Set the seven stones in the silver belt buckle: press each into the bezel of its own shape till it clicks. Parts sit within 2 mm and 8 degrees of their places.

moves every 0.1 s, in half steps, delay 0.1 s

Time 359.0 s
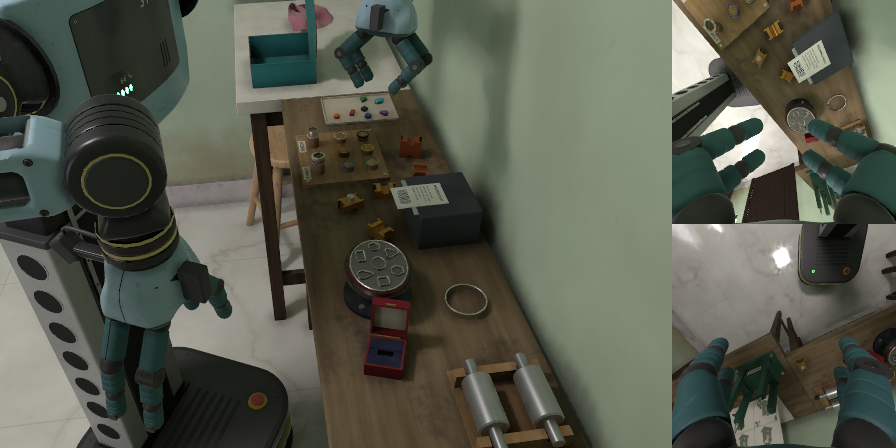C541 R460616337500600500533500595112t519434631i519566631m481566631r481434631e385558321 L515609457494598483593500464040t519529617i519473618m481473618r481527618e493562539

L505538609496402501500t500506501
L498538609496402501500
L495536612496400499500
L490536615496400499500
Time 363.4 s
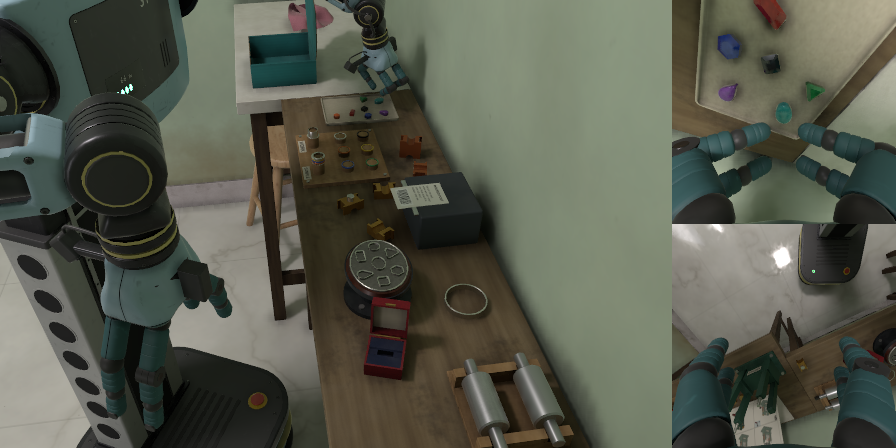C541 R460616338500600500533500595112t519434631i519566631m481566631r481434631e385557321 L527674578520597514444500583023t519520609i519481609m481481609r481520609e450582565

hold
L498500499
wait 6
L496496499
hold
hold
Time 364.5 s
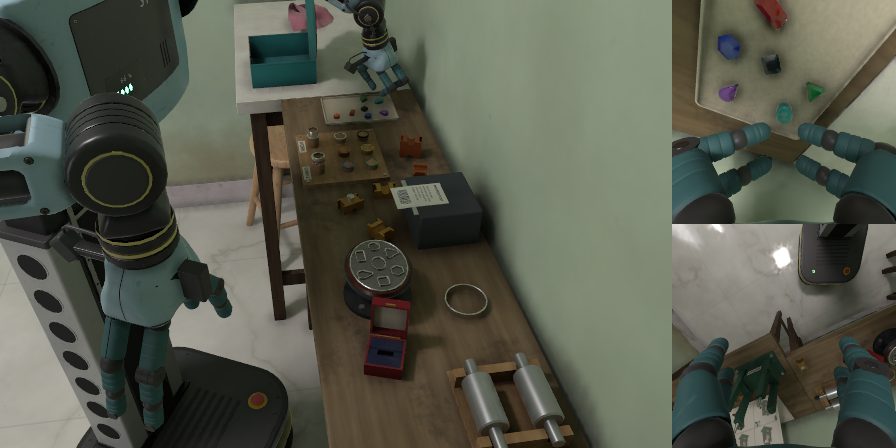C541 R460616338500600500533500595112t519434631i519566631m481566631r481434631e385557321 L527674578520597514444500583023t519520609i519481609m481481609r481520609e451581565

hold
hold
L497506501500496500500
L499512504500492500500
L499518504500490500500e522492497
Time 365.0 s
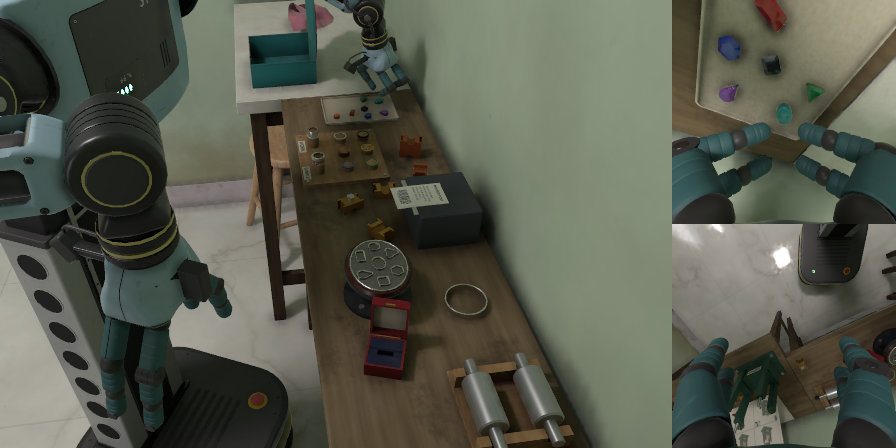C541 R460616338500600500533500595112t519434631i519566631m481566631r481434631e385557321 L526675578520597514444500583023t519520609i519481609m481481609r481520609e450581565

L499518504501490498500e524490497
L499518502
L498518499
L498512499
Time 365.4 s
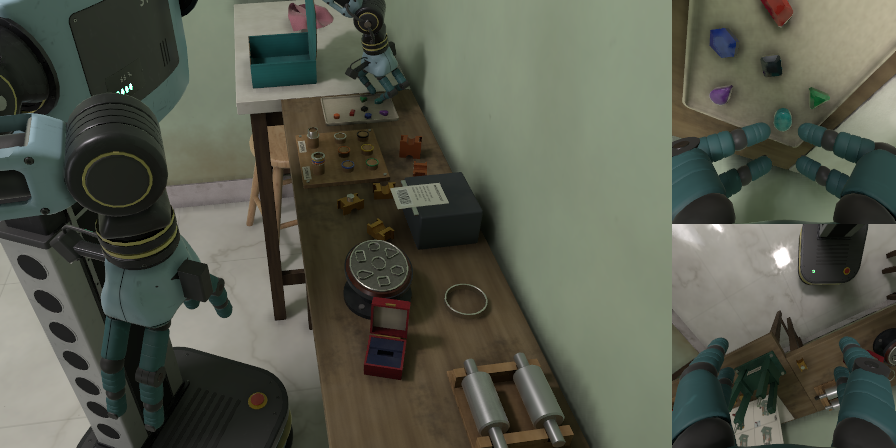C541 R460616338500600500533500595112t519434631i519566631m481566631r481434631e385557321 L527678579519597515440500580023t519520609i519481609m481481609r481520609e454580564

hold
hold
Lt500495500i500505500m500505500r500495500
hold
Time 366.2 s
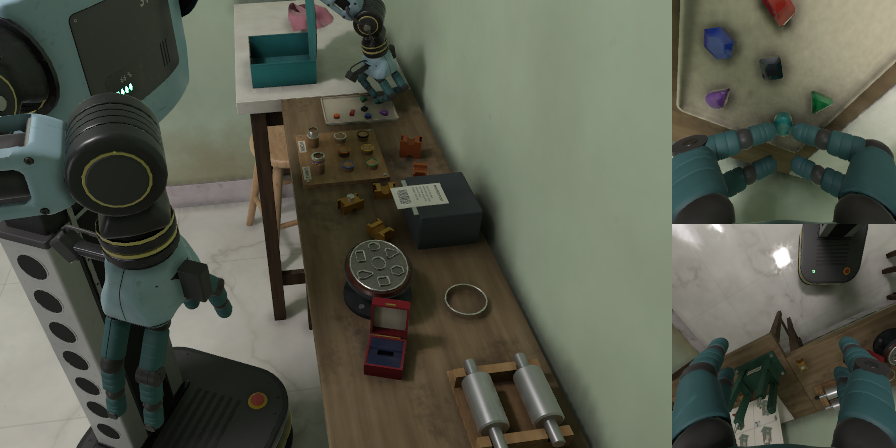C541 R460616338500600500533500595112t519434631i519566631m481566631r481434631e385557321 L527679579520597515440500580010t519513609i519486609m481486609r481514609e455580564

Lt500495500i500505500m500505500r500495500
Lt500501500i500500501m500505500r500495500
Lt500500499i500500499m500505500r500495500
Li500500499m500505500r500495500
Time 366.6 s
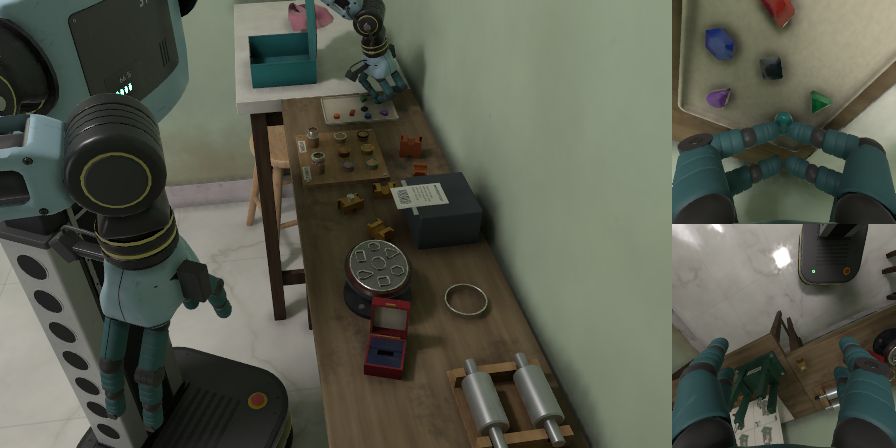C541 R459616338500600500533500595112t519434631i519566631m481566631r481434631e385557321 L527679579520597515440500580007t519511610i519488610m481492609r481508609e455580564

Lt500497498i500504497m500501498r500498498
Lt500496498i500505497m500502497r500498497
hold
hold
L498490499t500499500i500501500m500501499r500499499
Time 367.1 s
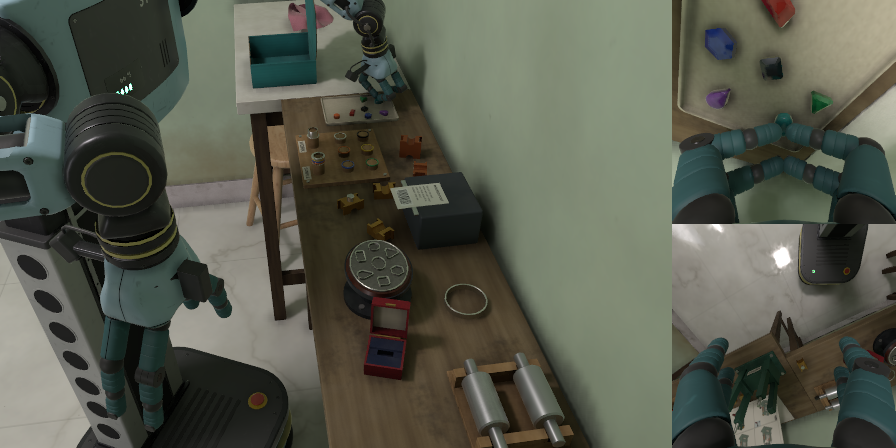C541 R459616338500600500533500595112t519434631i519566631m481566631r481434631e385557321 L527679579519597515440500580000t519508607i519491607m481493608r481506608e455580564

L498478499t500502501i500498501m500500501r500500501
L498468499t500507501i500492502m500492501r500508501e488490505
L497466501t500511501i500489502m500487501r500513501
hold
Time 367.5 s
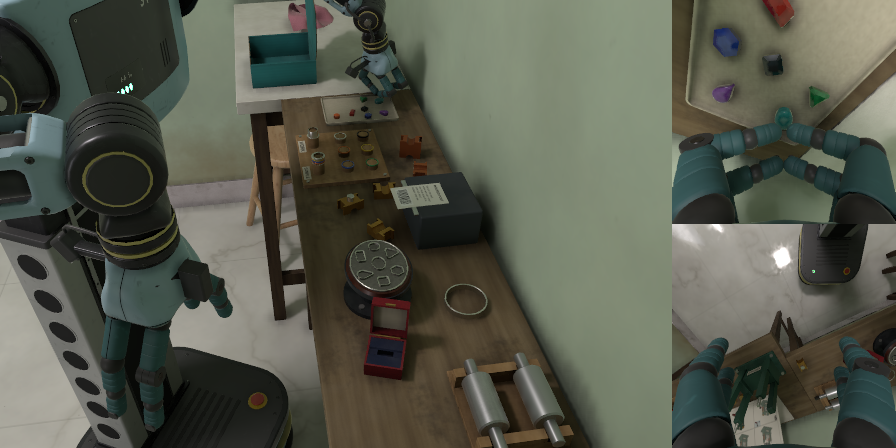C541 R460616338500600500533500595112t519434631i519566631m481566631r481434631e385557321 L527676579520597515440500580007t519511608i519488608m481490609r481510609e453580564

L497486501
Lt500503500i500497500
hold
L498498499
hold
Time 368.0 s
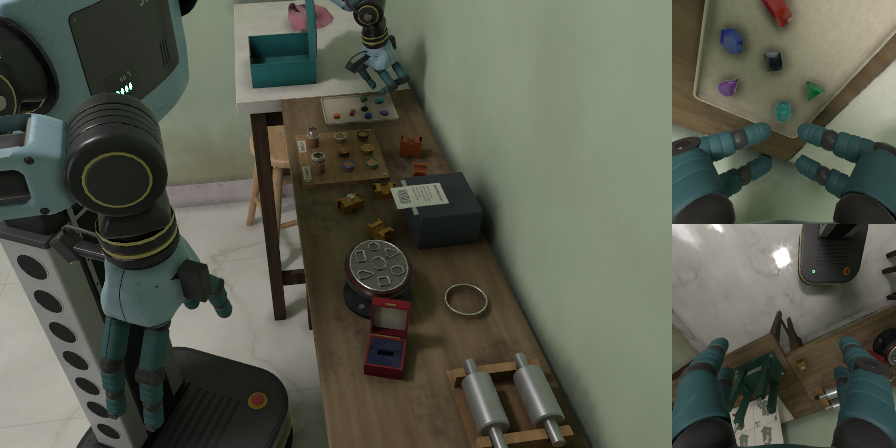C541 R460616338500600500533500595112t519434631i519566631m481566631r481434631e385557321 L527674579520597515440500580023t519520609i519480609m481480609r481520609e452578565

hold
L498498499500504500500
L500500500500508500500
L500500500500508500500
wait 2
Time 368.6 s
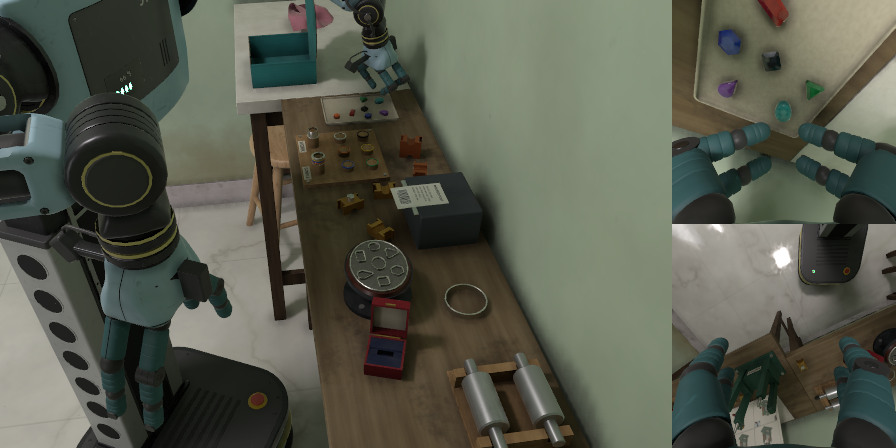C541 R460616338500600500533500595112t519434631i519566631m481566631r481434631e385557321 L527674579520597514442500582023t519520609i519480609m481480609r481520609e452578565

hold
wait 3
L498510499
L498520499498500499500
L498528499
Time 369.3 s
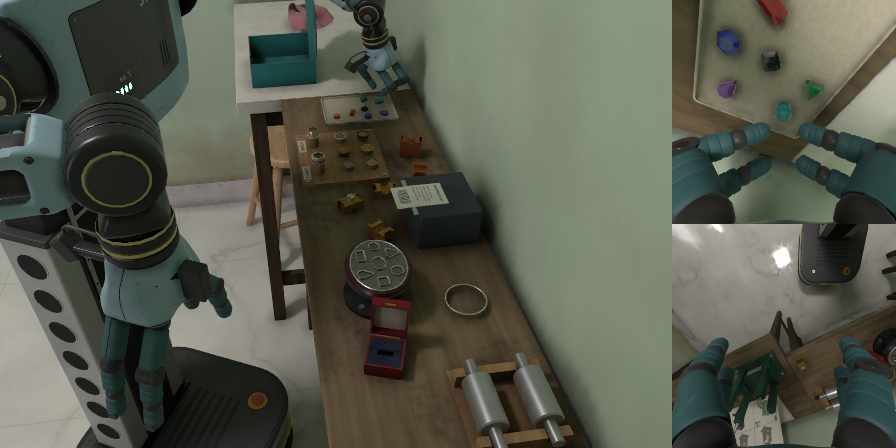C541 R460616338500600500533500595112t519434631i519566631m481566631r481434631e385557321 L527675579520597514443500582023t519520609i519480609m481480609r481520609e452578565

L498528499
hold
L498510499
L498502499
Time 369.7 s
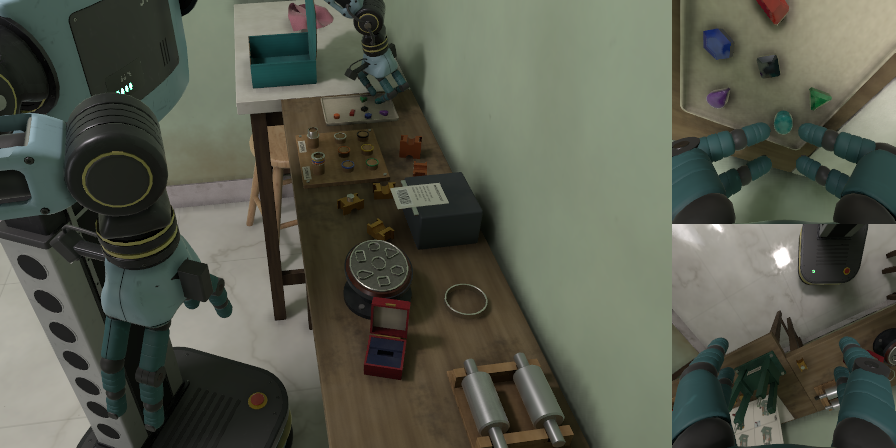C541 R460616338500600500533500595112t519434631i519566631m481566631r481434631e385557321 L527679579520597513443500582023t519520609i519480609m481480609r481520609e455579564

Lt500495500i500505500m500505500r500495500
hold
Li500505500m500505500r500495500
Lt500495500i500505500m500505500r500495500
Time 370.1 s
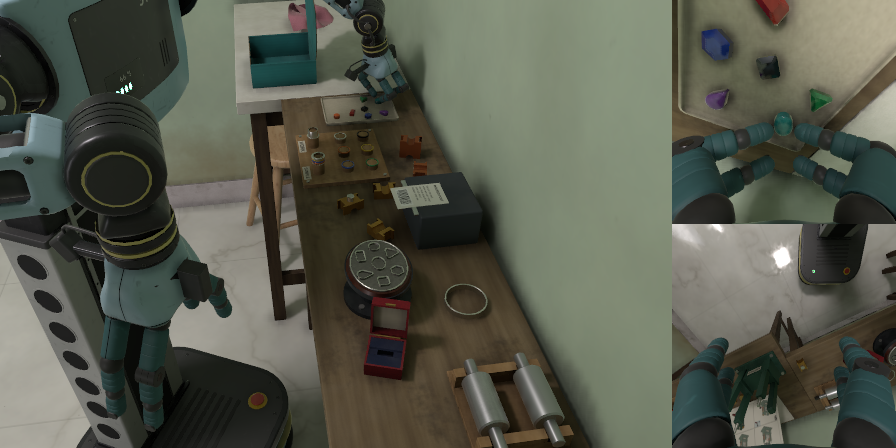C541 R460616338500600500533500595112t519434631i519566631m481566631r481434631e385557321 L527679579520597513443500582016t519516609i519484609m481484609r481516609e456579564

Lt500495500i500505500m500505500r500495500
Li500505500m500505500r500495500
Lt500495500i500505500m500505500r500495500
Lt500495500i500505500m500505500r500495500
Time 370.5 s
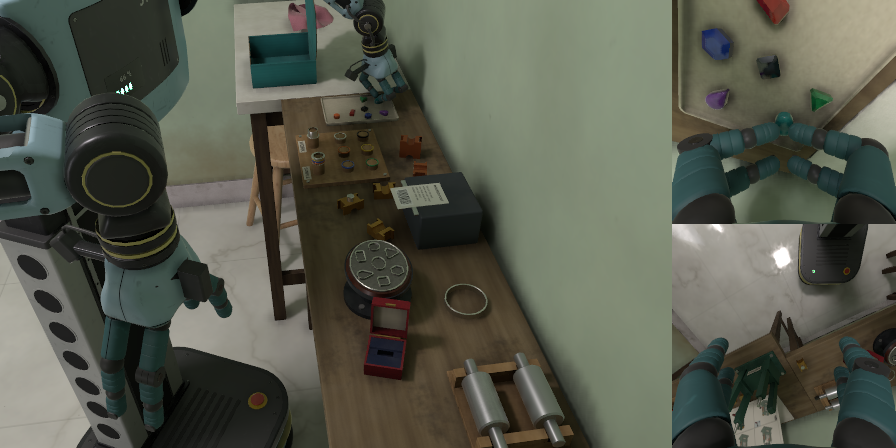C541 R460616338500600500533500595112t519434631i519566631m481566631r481434631e385557321 L527679579520597513443500582006t519511609i519489609m481489609r481511609e456579564

Lt500501500i500500499m500505500r500495500
Lt500499500i500501499m500503500r500497500
Lt500499499i500503498m500502498r500498498
Lt500496499i500505498m500503497r500497497
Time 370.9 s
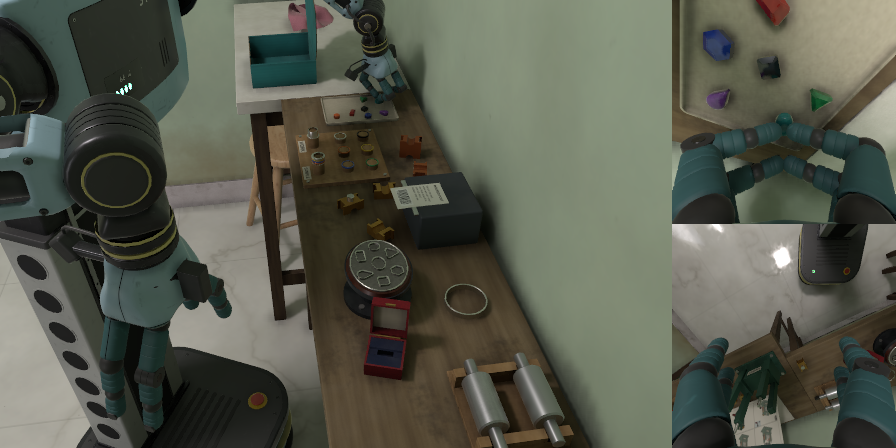C541 R459616338500600500533500595112t519434631i519566631m481566631r481434631e385557321 L527679579520597513443500582003t519509609i519490609m481493609r481507610e456579564

hold
Lt500497499i500504498
Li500503499m500503498r500497498
Lt500498499
hold
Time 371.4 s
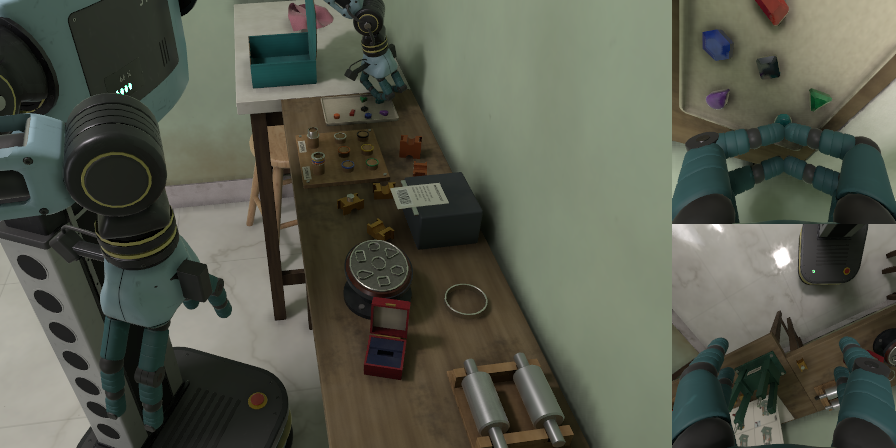C541 R459616338500600500533500595112t519434631i519566631m481566631r481434631e385557321 L527679579520597513443500582000t519507608i519494608m481494608r481506608e456579564

hold
L498490499t500500499i500501499m500502498r500498498
L498478499t500505501i500495501m500496500r500504500
L498468499t500511501i500489501m500489501r500511501
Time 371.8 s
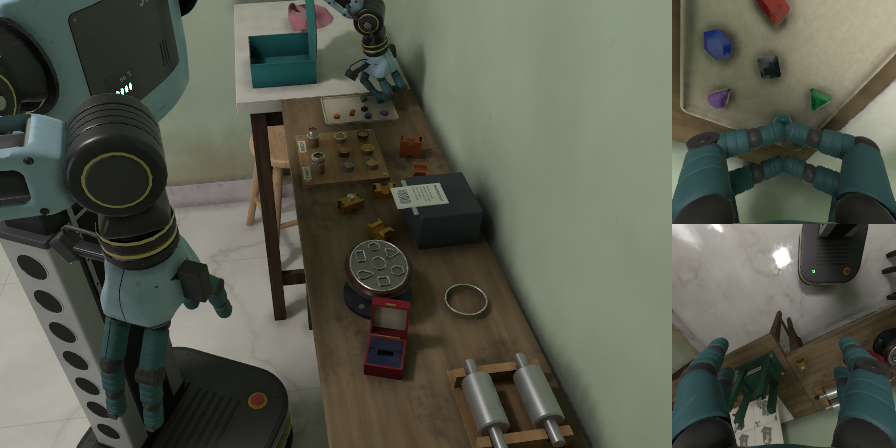C541 R460616338500600500533500595112t519434631i519566631m481566631r481434631e385557321 L527679579520597513443500582000t519507608i519494608m481494608r481506608e456579564

L497466501t500512501i500487501m500487501r500513501
L497474501
hold
hold
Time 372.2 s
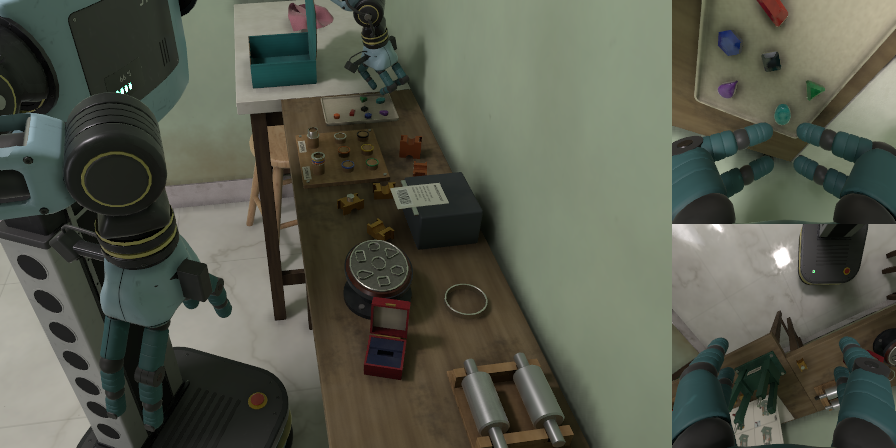C541 R459616338500600500533500595112t519434631i519566631m481566631r481434631e385557321 L527674579520597513443501582021t519519609i519482609m481482609r481518609e452578565

hold
hold
L500498500500506500500
L504498499500508500500
L504500499500508500500
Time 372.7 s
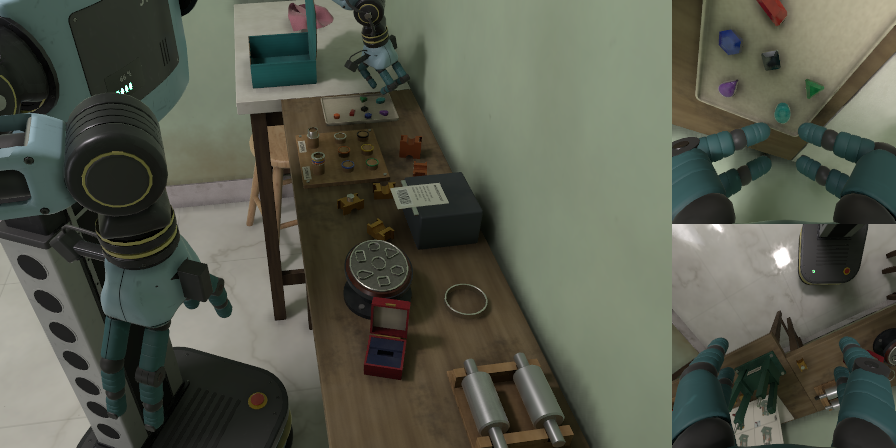C541 R460616338500600500533500595112t519434631i519566631m481566631r481434631e385557321 L527674579520597513444500583023t519520609i519480609m481480609r481520609e452578565

L503500499
hold
hold
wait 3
L498510499500502500500
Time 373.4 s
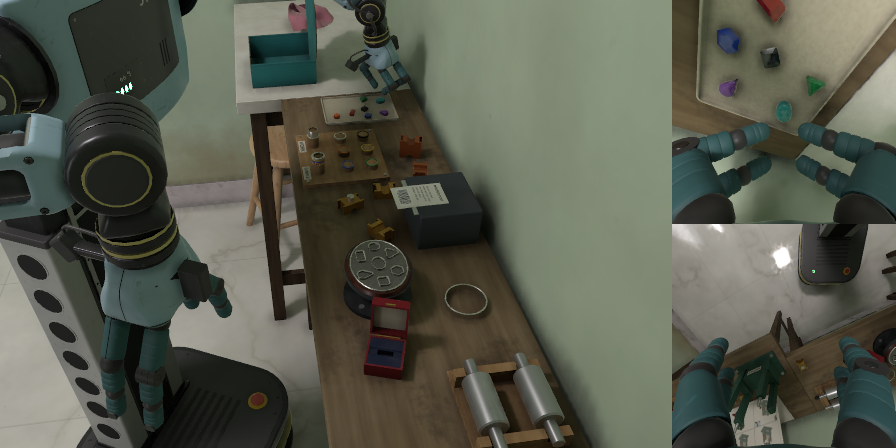C541 R460616338500600500533500595112t519434631i519566631m481566631r481434631e385557321 L528674579520597513446500584023t519520609i519480609m481480609r481520609e453578564

L498522499
L498530499
L499528502
L498518499
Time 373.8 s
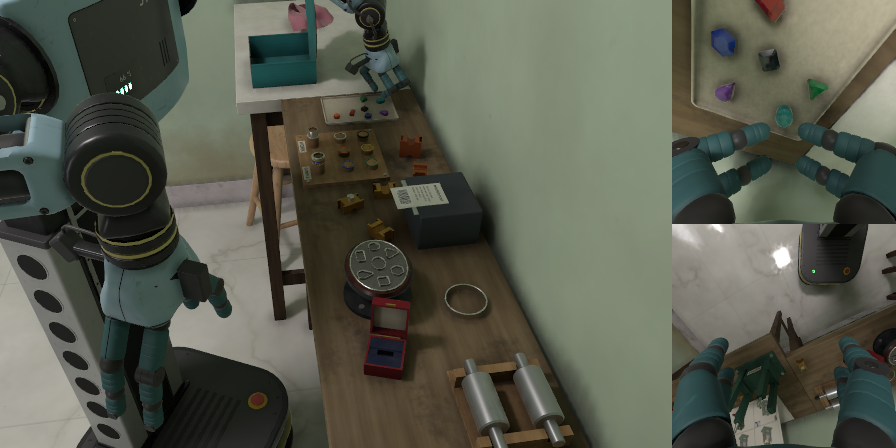C541 R460616338500600500533500595112t519434631i519566631m481566631r481434631e385557321 L528677579520597512447500585023t519520609i519480609m481480609r481520609e455578564

hold
hold
Lt500495500i500505500m500505500r500495500
hold
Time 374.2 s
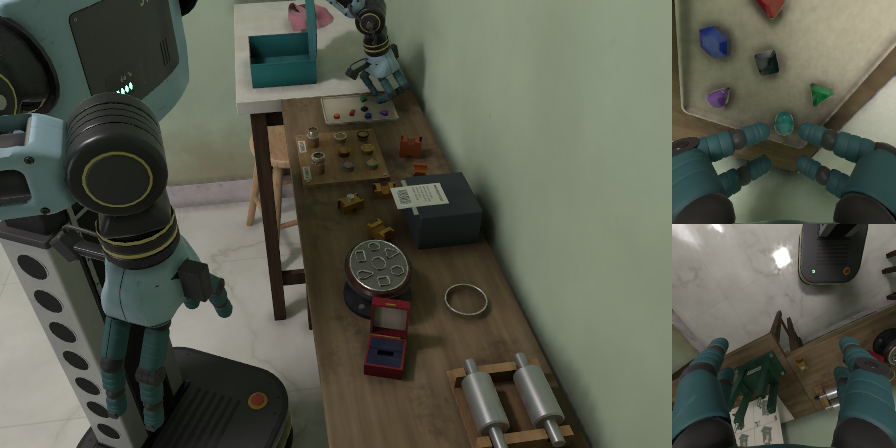C541 R460616338500600500533500595112t519434631i519566631m481566631r481434631e385557321 L528679579520597512447500585023t519520609i519480609m481480609r481520609e457578564

Lt500495500m500505500r500495500
Lt500495500i500505500m500505500r500495500
Lt500495500i500505500m500505500r500495500
Lt500495500i500505500m500505500r500495500
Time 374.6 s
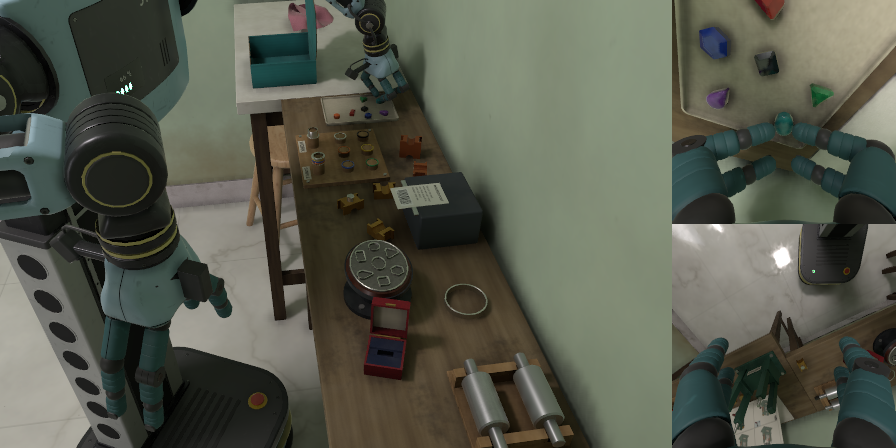C541 R460616338500600500533500595112t519434631i519566631m481566631r481434631e385557321 L528679578520597512447500585013t519514609i519485609m481485609r481514609e457579564

Lt500495500i500505500m500505500r500495500
Lt500495500i500505500m500505500r500495500
Lt500495500i500505500m500505500r500495500
Lt500499500i500501500m500503500r500497500
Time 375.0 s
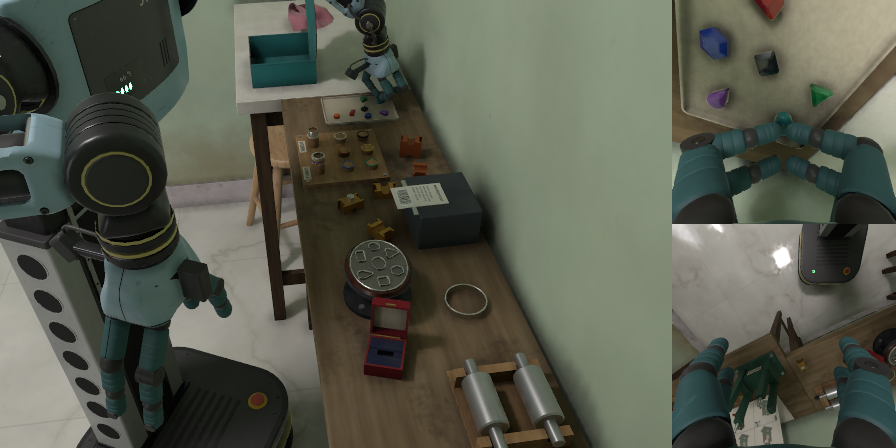C541 R460616338500600500533500595112t519434631i519566631m481566631r481434631e385557321 L528679578520597512447500585002t519508609i519490609m481491609r481509609e457578564

Lt500499498i500502498m500502498r500498498
L499502502t500499498i500503497m500502497r500497497
Lt500497498i500505497m500504497r500496497
Li500504498
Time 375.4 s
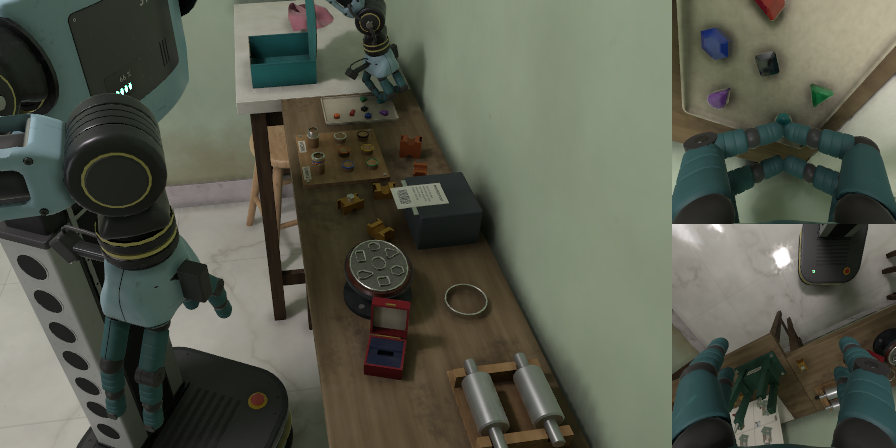C541 R460616338500600500533500595112t519434631i519566631m481566631r481434631e385557321 L528679578520597512447500585000t519507608i519492608m481493609r481507609e457579564

hold
hold
L498488499t500499499i500501499m500502498r500498498
L498478499t500505501i500496501m500496500r500504500
L498468499t500512501i500489501m500489501r500511500
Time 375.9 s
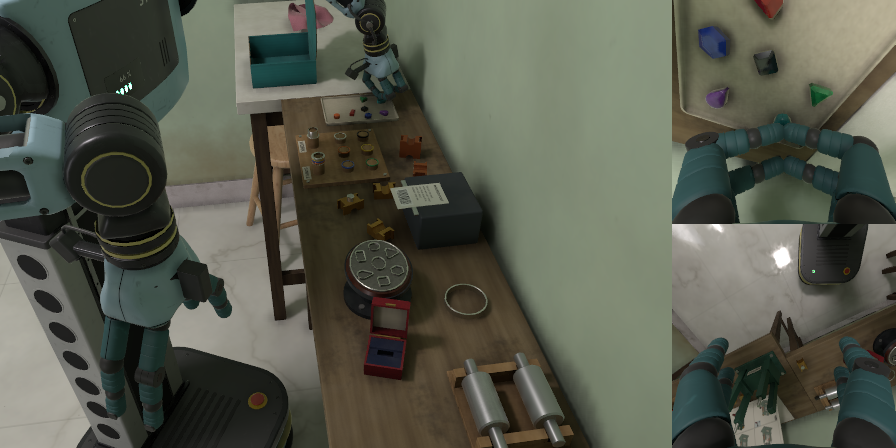C541 R460616338500600500533500595112t519434631i519566631m481566631r481434631e385557321 L528679579520597512447500585000t519506608i519493608m481494608r481506609e457578564

L498466499t500513501i500488501m500487501r500513501
L498474499
Lr500506500
hold
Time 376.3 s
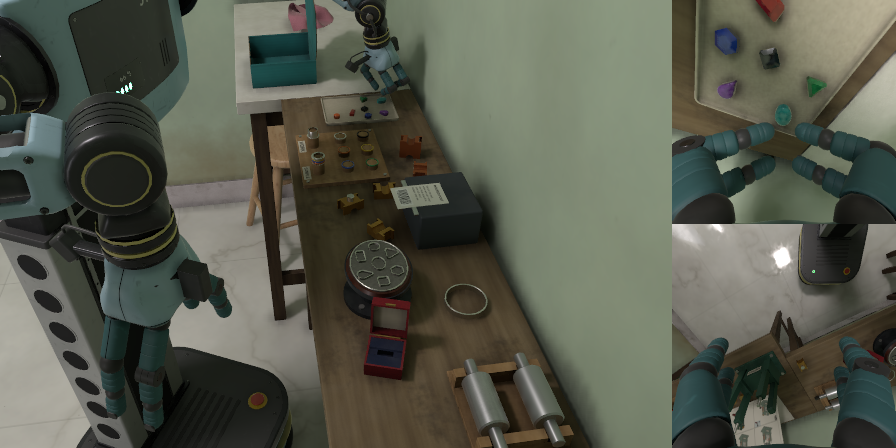C541 R459616338500600500533500595112t519434631i519566631m481566631r481434631e385557321 L528674579520597512447500585019t519518609i519483609m481483609r481517609e453578564

L498498499
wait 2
L500500500
L503500499
hold
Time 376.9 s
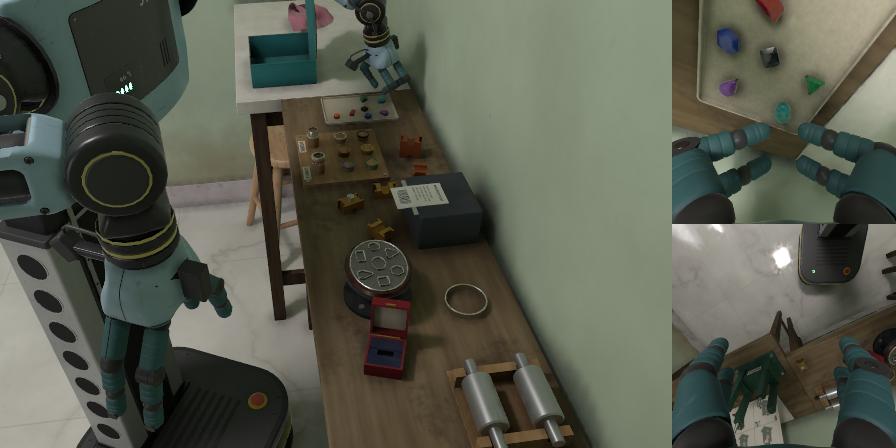C541 R460616338500600500533500595112t519434631i519566631m481566631r481434631e385557321 L528674579520597512447500585023t519520609i519481609m481480609r481520609e453578564

hold
hold
hold
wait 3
L497510501
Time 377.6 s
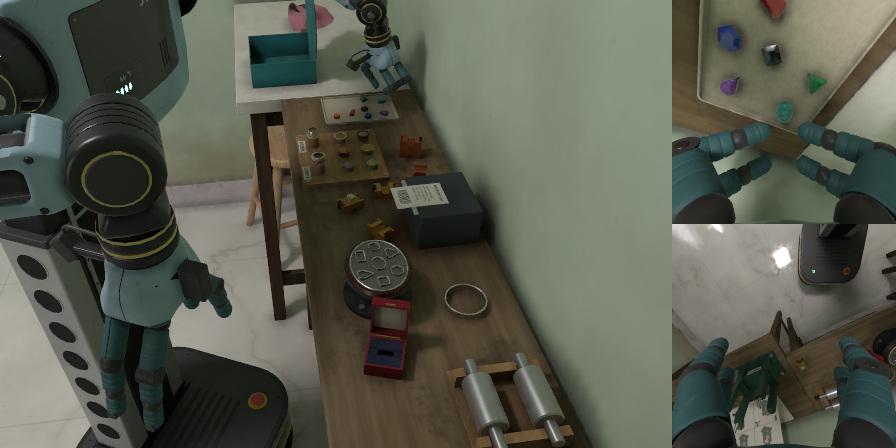C541 R460616338500600500533500595112t519434631i519566631m481566631r481434631e385557321 L528674578520597512447500585023t519520609i519481609m481480609r481520609e454578564

L499522502
L499530502
L497528501
L498518499
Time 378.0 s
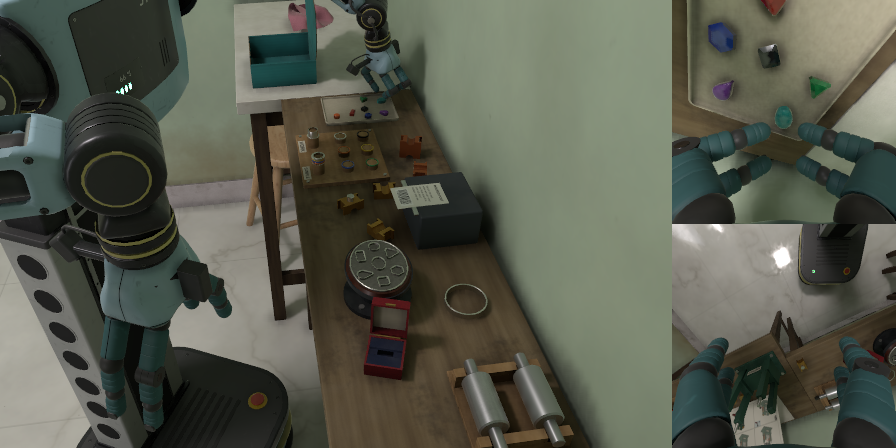C541 R460616338500600500533500595112t519434631i519566631m481566631r481434631e385557321 L529677579520597512447500585023t519520609i519481609m481480609r481520609e456578564

hold
hold
L498500499t500495500i500505500m500505500r500495500
hold
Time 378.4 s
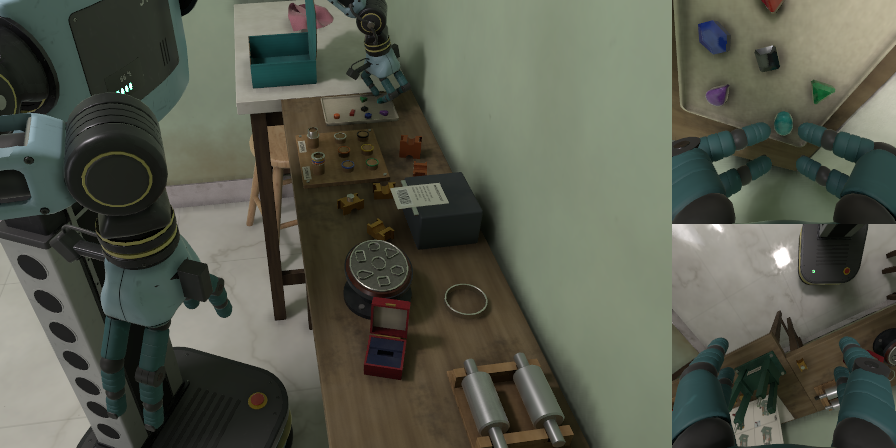C541 R460616338500600500533500595112t519434631i519566631m481566631r481434631e385557321 L529679579520597512447500585023t519519609i519481609m481480609r481520609e457578563

Lt500495500i500505500m500505500
Lt500495500i500505500m500505500r500495500
Lt500495500i500505500m500505500r500495500
Lt500495500i500505500m500505500r500495500
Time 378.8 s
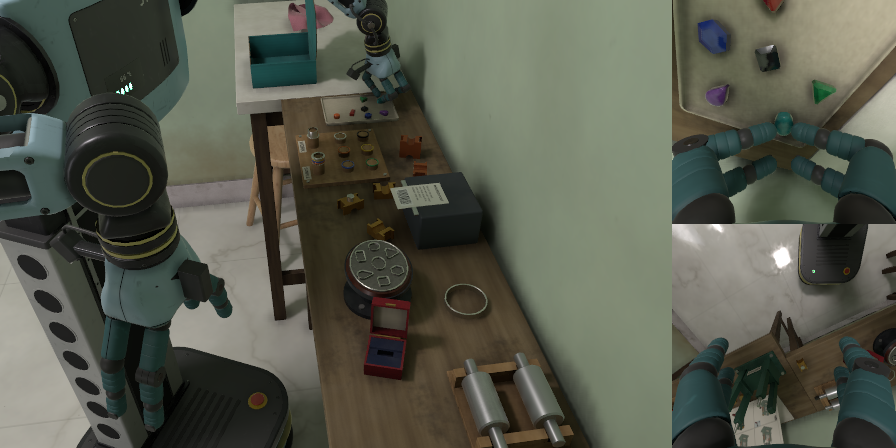C541 R460616338500600500533500595112t519434631i519566631m481566631r481434631e385557321 L529679579520597512447500585010t519513609i519487609m481486609r481514609e458578563

Lt500495500i500505500m500505500r500495500
Lt500498500i500501500m500505500r500495500
Lt500500499i500500499m500505500r500495500
Lm500505500r500495500
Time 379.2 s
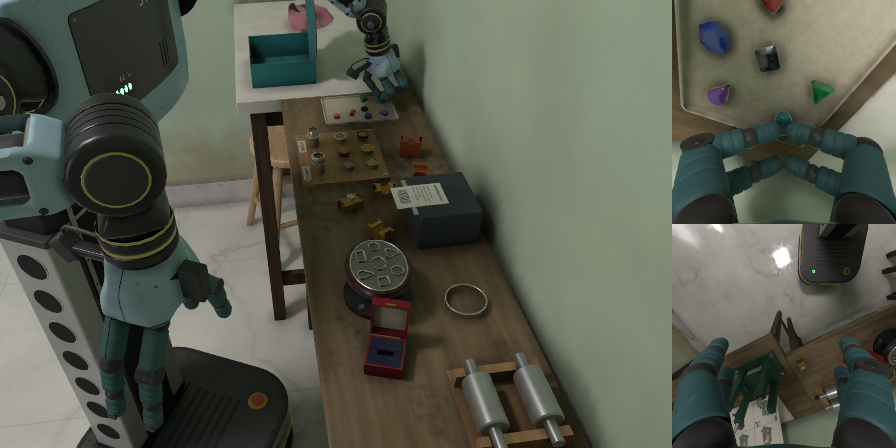C541 R459616338500600500533500595112t519434631i519566631m481566631r481434631e385557321 L529679579520597512447500585003t519509610i519490610m481492609r481508609e458578563

Lt500497498i500504498m500502498r500499498
Lt500495498i500506497m500503496r500497497
Lt500496498m500502496r500498497
Li500504498
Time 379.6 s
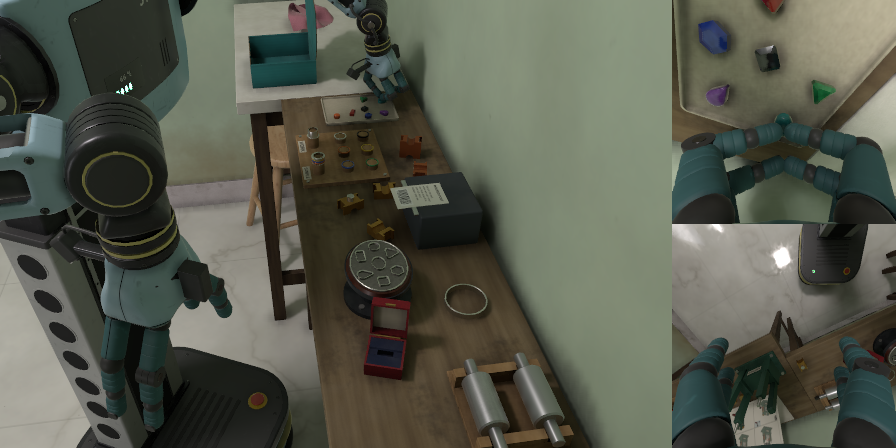C541 R460616338500600500533500595112t519434631i519566631m481566631r481434631e385557321 L529679579520597512447500585000t519507608i519492608m481494608r481507608e458578563

Lt500498499i500503499m500503498r500497498
hold
hold
L498488499t500499500i500500499m500501499r500499499
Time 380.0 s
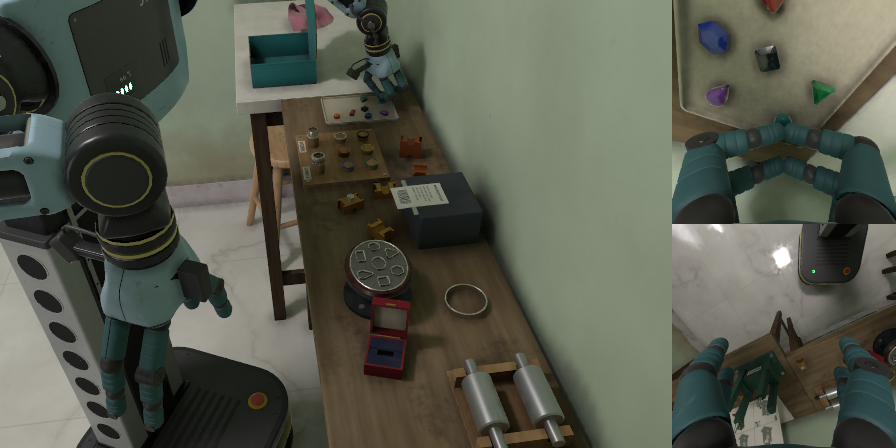C541 R460616338500600500533500595112t519434631i519566631m481566631r481434631e385557321 L529679579520597512447500585000t519506608i519494607m481494608r481506608e458578563

L498478499t500505501i500495501m500495501r500505501
L498468499t500511501i500489501m500489501r500511501
L497466501t500513501i500488501m500487501r500512501
L497474501i500491501
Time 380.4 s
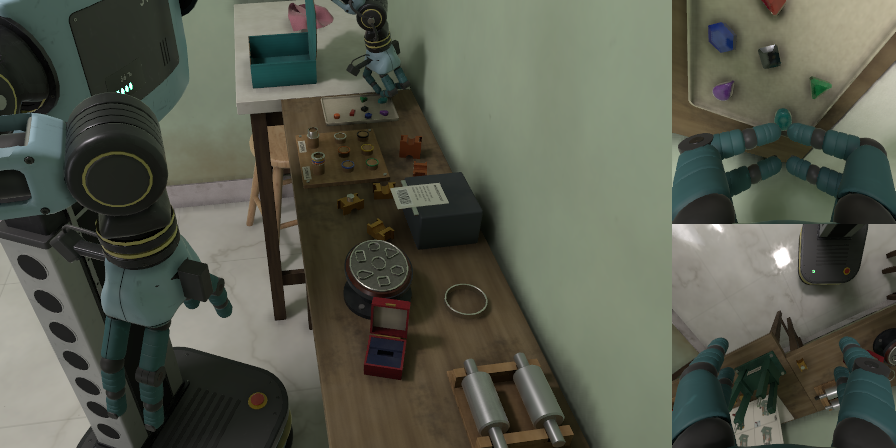C541 R460616338500600500533500595112t519434631i519566631m481566631r481434631e385557321 L529676579520597512447500585009t519513609i519487608m481488609r481512609e456578564

hold
Lm500498500
Lr500501500
hold
hold
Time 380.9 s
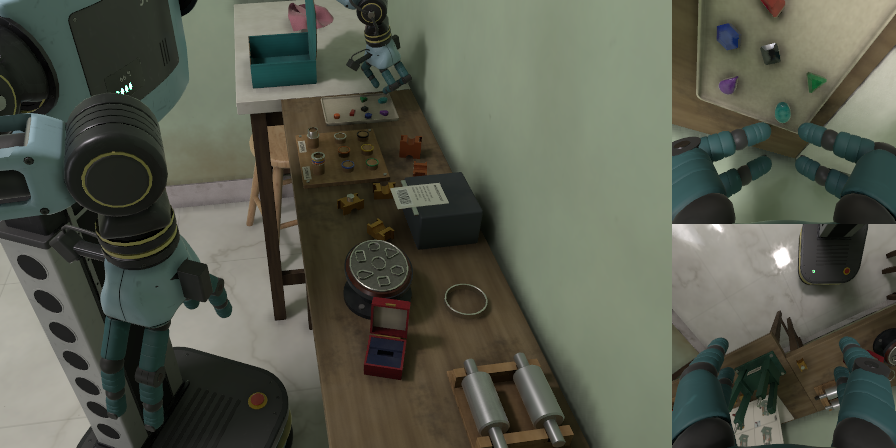C541 R460616338500600500533500595112t519434631i519566631m481566631r481434631e385557321 L529674579520597512447500585023t519520609i519481609m481480609r481519609e454578564

L500500500502496501500
L500500500502494501500
hold
L500498500501496498500
hold
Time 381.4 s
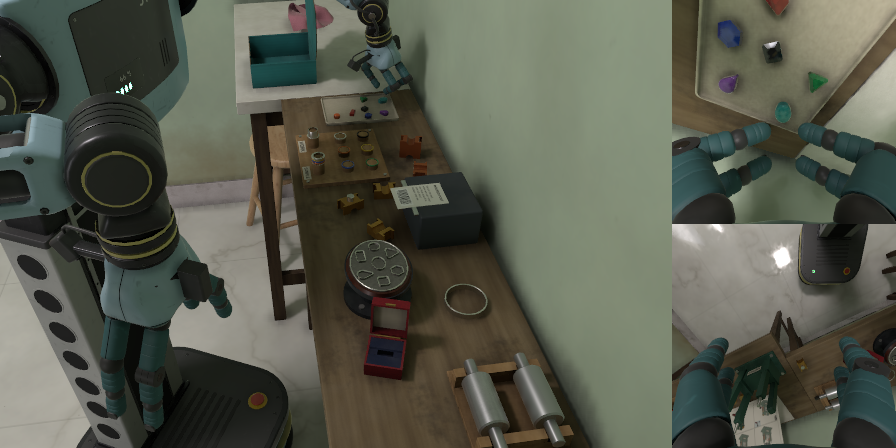C541 R460616338500600500533500595112t519434631i519566631m481566631r481434631e385557321 L529674579520597514445500583023t519520609i519481609m481480609r481519609e455578564

hold
hold
hold
L498500499
hold
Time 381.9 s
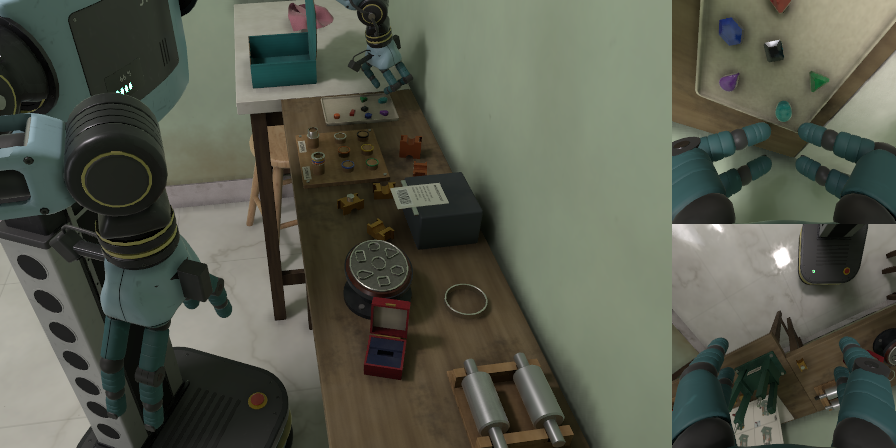C541 R460616338500600500533500595112t519434631i519566631m481566631r481434631e385557321 L529674579520597514444500583023t519520609i519481609m481480609r481519609e455578564

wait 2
L498510499
L500522500
L500530500499500502500
L498528499
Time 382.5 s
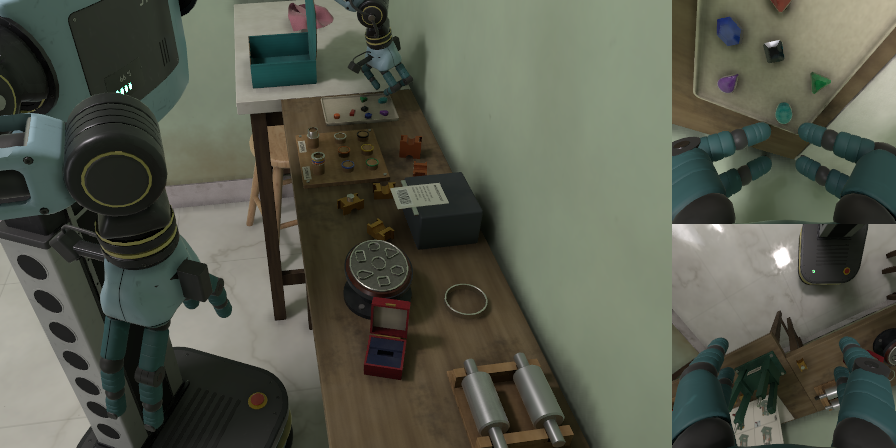C541 R459616338500600500533500595112t519434631i519566631m481566631r481434631e385557321 L529675579520597514444500583023t519520609i519481609m481480609r481519609e456578564

L498518499
L498508499
hold
Lt500495500i500505500m500505500r500495500
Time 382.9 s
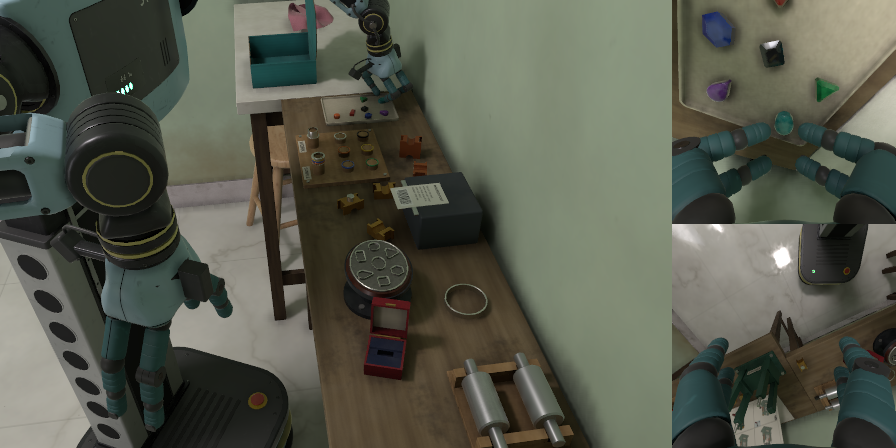C541 R460616338500600500533500595112t519434631i519566631m481566631r481434631e385557321 L529679579520597513444500583023t519520609i519481609m481480609r481519609e459578563

hold
Lt500495500i500505500m500505500r500495500
Lt500495500i500505500m500505500r500495500
Lt500495500i500505500m500505500r500495500
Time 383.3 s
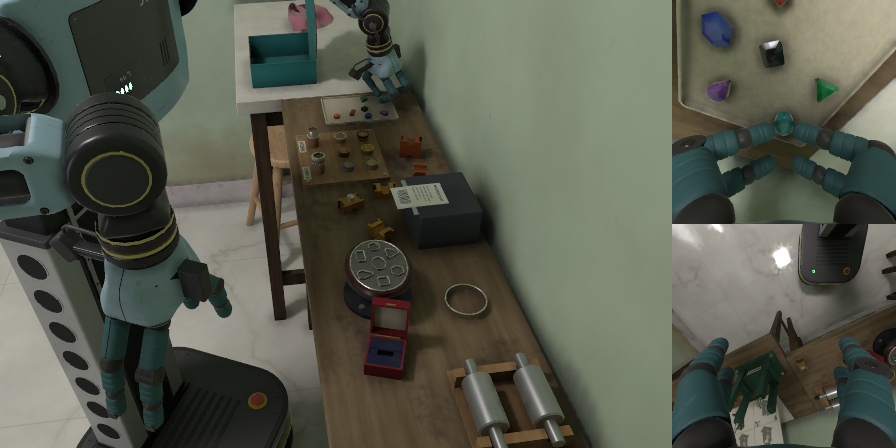C541 R460616338500600500533500595112t519434631i519566631m481566631r481434631e385557321 L529679579520597513444500583014t519515609i519485609m481485609r481515609e459578563

Lt500495500i500505500m500505500r500495500
Lt500495500i500505500m500505500r500495500
Lt500495500i500505500m500505500r500495500
Lt500500499i500499500m500505500r500495500
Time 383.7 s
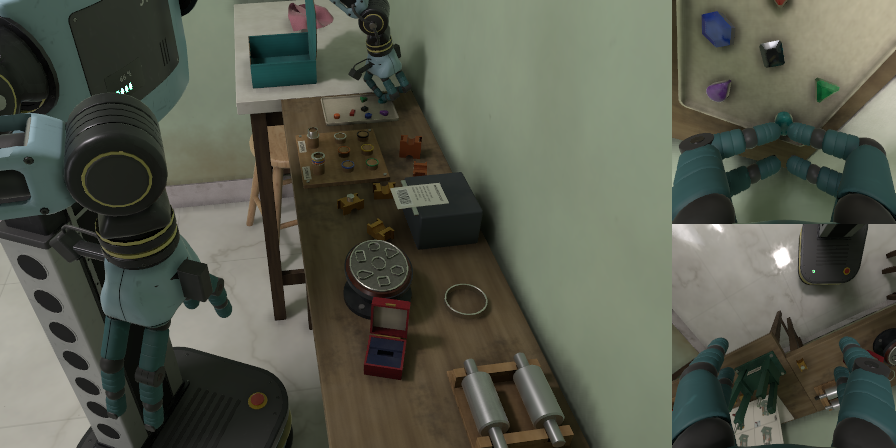C541 R460616338500600500533500595112t519434631i519566631m481566631r481434631e385557321 L529679579520597514444500583004t519510609i519490609m481490609r481510609e459578563

Lt500499499i500501499m500500499r500500499
Lt500498498i500504497m500502498r500498498
L497500501t500496498i500505497m500503497r500497497
hold
